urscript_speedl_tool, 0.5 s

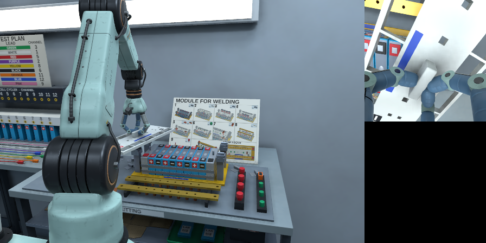R -194 343 1008, -1 100 -1, -82 -1 57, 9, tips 0 -18 133, 8 7 130, -4 7 131. Base. Camera 526, -1 28 96, 100 3 0

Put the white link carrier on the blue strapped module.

speedl(in_tool([-0.102, -0.117, -0.004, 0.00, -0.01, 1.14]), a=5)
rq_move(255)
set_thumb([0.000, 0.000, -0.002])
set_index([0.002, -0.002, 0.000])
set_middle([0.000, 0.000, 0.000])
set_base([0.000, 0.000, 0.000])
